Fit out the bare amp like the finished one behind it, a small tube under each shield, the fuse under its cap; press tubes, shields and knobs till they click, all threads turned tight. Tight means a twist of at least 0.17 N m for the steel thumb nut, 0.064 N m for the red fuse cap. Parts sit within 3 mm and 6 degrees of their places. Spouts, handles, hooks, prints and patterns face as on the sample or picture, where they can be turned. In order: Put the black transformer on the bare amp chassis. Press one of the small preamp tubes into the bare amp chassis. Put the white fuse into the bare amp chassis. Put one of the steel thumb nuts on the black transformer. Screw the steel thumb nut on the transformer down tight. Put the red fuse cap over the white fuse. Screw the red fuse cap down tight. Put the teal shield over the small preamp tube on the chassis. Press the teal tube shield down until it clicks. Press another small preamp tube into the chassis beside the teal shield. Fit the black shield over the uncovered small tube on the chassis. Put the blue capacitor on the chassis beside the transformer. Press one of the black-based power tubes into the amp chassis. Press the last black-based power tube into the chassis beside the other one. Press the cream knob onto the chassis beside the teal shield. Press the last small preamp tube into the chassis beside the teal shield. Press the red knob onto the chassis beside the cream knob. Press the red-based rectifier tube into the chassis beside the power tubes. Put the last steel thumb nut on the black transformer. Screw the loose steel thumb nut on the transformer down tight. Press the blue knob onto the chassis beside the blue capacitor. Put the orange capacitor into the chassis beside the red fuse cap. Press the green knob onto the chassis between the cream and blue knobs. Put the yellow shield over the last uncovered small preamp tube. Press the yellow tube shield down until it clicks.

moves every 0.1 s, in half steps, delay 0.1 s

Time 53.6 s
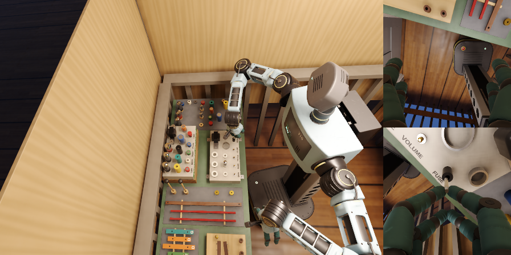C559 R525810422513598516423500564000t519491631i519508632m481506630r481494630e540750486 L541764290500600500480500598112t519566631i519434631m481434631r481566631e605724251

hold
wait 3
R503500503
hold
hold
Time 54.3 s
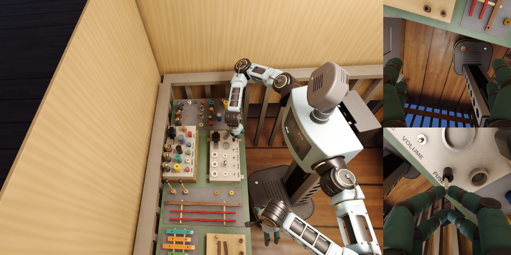C559 R525810422513598516423500564000t519491631i519508632m481506630r481494630e540750486 L541764290500600500480500598112t519566631i519434631m481434631r481566631e605724251

hold
R501500502
hold
R499502502
R499502502
R499502502
R499504502
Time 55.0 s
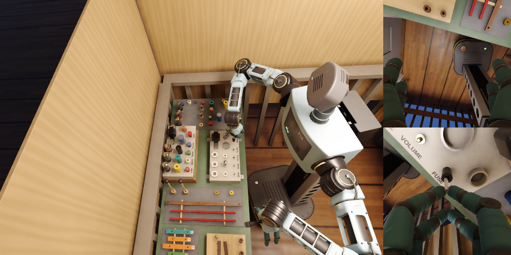C559 R524810422513598516423500564000t519491631i519508632m481506630r481494630e540750486 L541764290500600500480500598112t519566631i519434631m481434631r481566631e605724251

R501504502
R501506502
R502506501
R502506501
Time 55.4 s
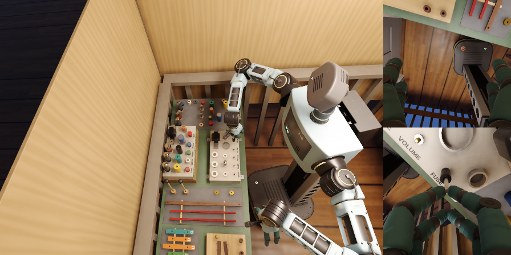C559 R524811423513598516423500564000t519491631i519508632m481506630r481494630e540750486 L541764290500600500480500598112t519566631i519434631m481434631r481566631e605724251

R502506499
R502508499
R502510501
R502512501
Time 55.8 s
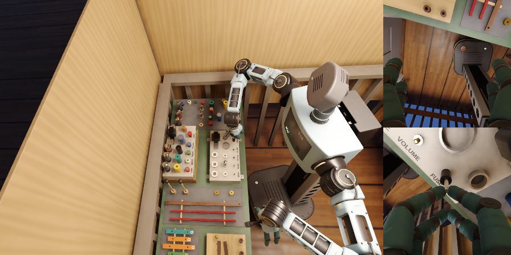C559 R524812423513598516423500564000t519491631i519508632m481506630r481494630e540750486 L541764290500600500480500598112t519566631i519434631m481434631r481566631e605724251

R501514502
R501514502
R502514501
R502512499
